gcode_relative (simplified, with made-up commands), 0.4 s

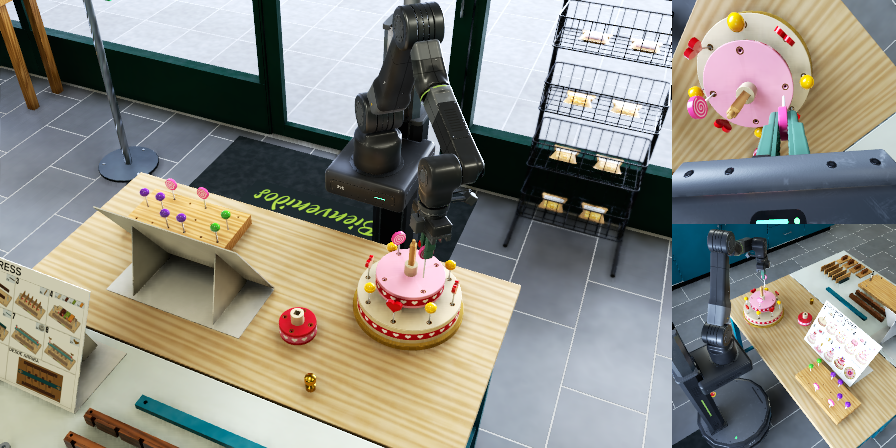R 518 317 265, 2 -2 -100, 70 71 0, 8. Base. Camera 1646 633 1346, -68 -33 -65, -43 90 -1

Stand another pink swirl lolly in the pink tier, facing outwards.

G91 G1 X1.2 Y3.6 Z-12.4 A0.0 B0.0 C0.0 S0.0
